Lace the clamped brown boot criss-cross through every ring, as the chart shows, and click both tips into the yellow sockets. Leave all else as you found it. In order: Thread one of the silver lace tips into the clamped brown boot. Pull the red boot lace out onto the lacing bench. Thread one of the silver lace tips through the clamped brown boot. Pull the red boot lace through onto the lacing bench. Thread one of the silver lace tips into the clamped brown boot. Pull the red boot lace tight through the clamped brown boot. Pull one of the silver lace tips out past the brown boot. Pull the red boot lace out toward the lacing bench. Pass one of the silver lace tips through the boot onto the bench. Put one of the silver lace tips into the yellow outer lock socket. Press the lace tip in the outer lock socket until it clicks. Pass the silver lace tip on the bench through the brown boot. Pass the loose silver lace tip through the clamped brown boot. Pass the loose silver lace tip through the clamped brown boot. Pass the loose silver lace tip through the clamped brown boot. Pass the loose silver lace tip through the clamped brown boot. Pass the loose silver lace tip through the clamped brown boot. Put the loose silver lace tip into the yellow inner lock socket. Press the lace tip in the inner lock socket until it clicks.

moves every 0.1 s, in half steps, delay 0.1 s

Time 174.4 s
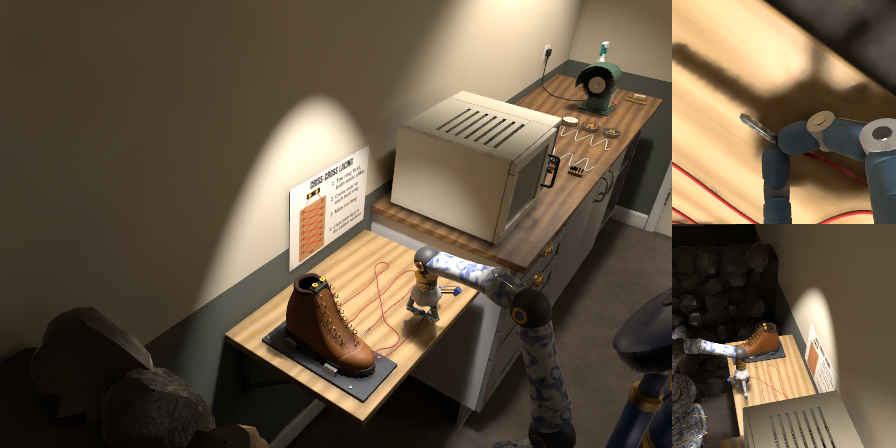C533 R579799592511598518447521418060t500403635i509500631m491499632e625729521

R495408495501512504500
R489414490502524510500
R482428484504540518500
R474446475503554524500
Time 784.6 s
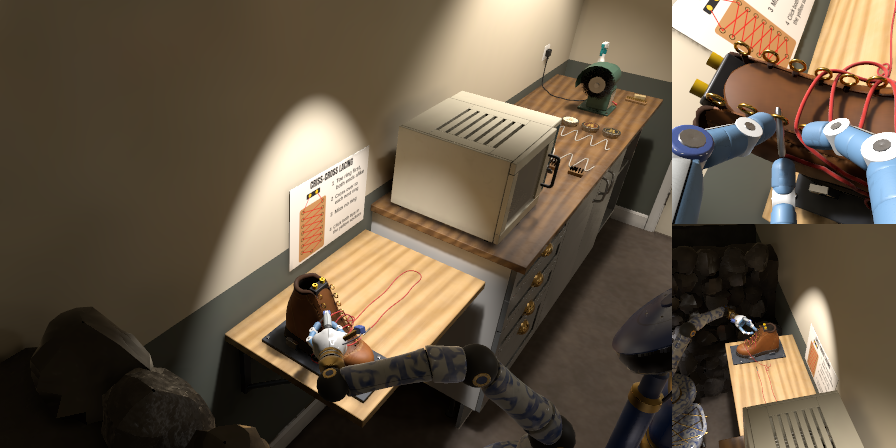C533 R504766542492514599513598487027t500485647i511515646m474515647e589744488

hold
hold
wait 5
R499502502500502500500
R499504504
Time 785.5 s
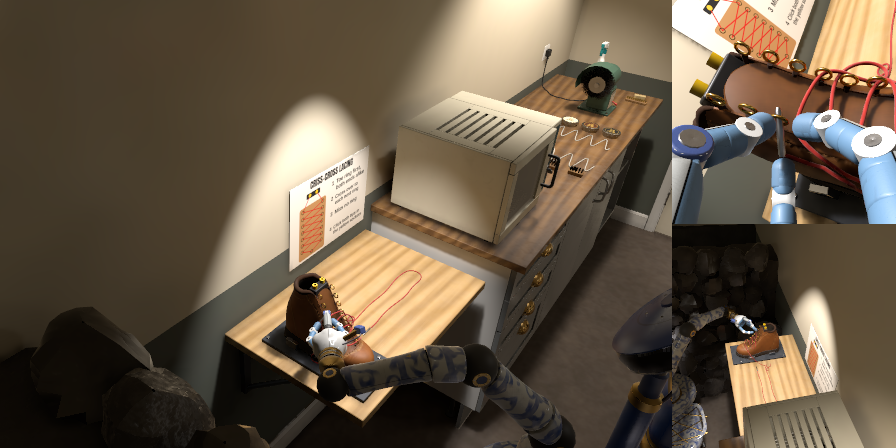C533 R504766542492514599513598487024t500485647i513508646m474515647e589744488

R499502504498504500500
R503498505
R503496505495504503500i501500501
R505494505491502506500
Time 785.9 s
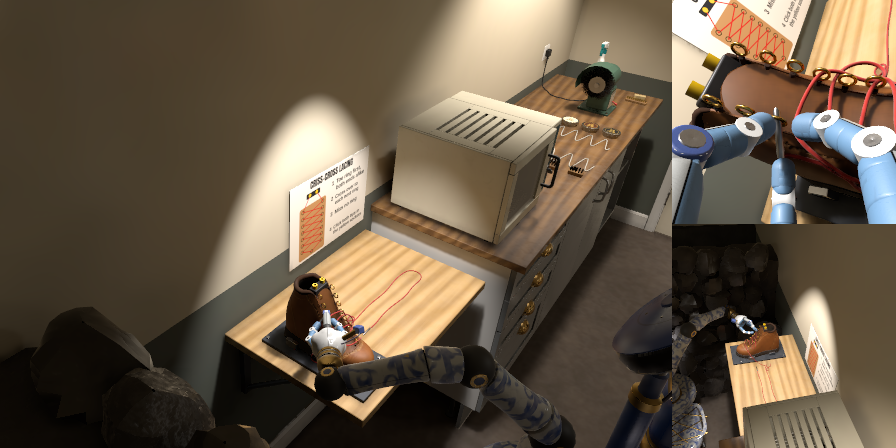C533 R504766543495515599512598486024t500485647i513508646m474515647e588745488

R505494505487500507500e510490516
R505494505487496505500
R505494505487494505500
R505496503489494505500
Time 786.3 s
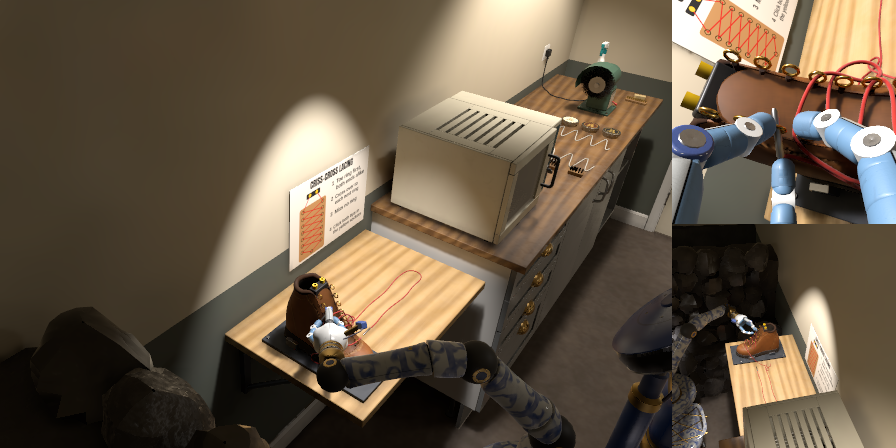C533 R505765544494523597508597478025t500485647i514508647m474515647e590743491

hold
hold
hold
hold
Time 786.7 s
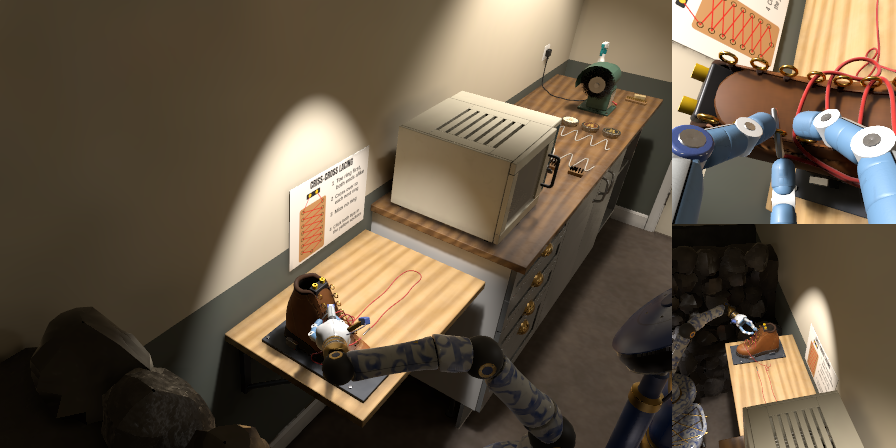C533 R506765544491527596507596473025t500485647i514508647m474515647e592741492

R500498502497496503500
R501498504491492504500
R503496505485484506500
R506496507478474509500
